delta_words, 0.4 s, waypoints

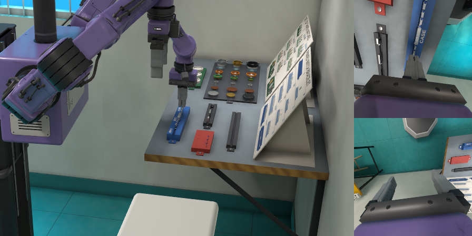R -28 476 1396, 0 100 0, 8 0 100, 94. L 47 802 1954, 0 100 0, -99 0 15, 2. Base. Camera 868, 1 40 91, 100 -3 0

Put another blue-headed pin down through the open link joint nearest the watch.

R right 0 L down 7 close 2 B500500500
